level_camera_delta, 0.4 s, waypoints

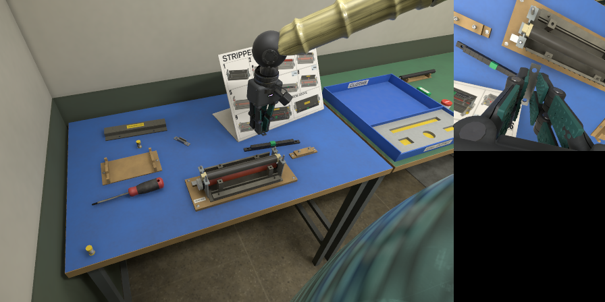R 113 523 665, 0 100 1, -88 0 -47, 14. Base. Camera 671, 2 69 72, 100 -3 0

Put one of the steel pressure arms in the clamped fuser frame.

R561516448499512499495 B500500500
